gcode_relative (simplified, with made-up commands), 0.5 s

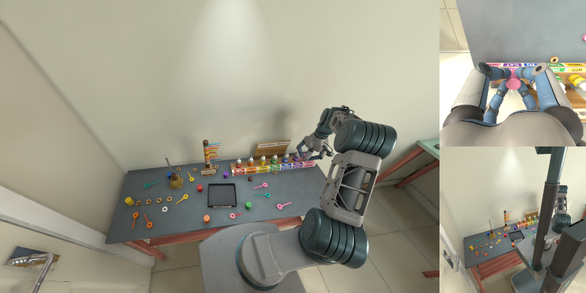R 426 -438 131, 0 0 -100, 77 64 0, 21, tips 0 -18 155, 19 0 157, 0 22 157, -21 0 157. Base. Camera 17 145 788, 66 -16 -73, -23 -97 0

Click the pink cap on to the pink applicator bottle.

G91 G1 X42.6 Y-68.5 Z21.5 A0.0 B0.0 C0.0 S6.1
M100 (thumb) 0.0 -1.0 1.1
M100 (middle) -1.0 -0.1 -1.0
